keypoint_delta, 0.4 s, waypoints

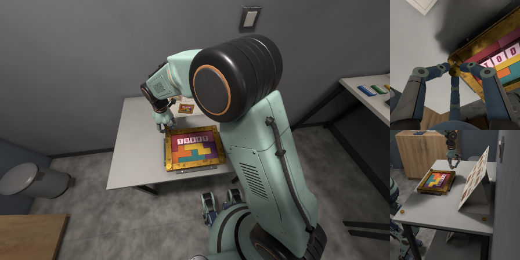R -148 572 372, -1 100 0, 51 1 -86, 21, tips 0 -19 147, 16 10 146, -16 9 146. Base. Camera 656, 0 85 53, 100 0 0

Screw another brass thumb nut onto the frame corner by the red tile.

R500520498508500487492500513t500505498i496498498m507496497 B500500500
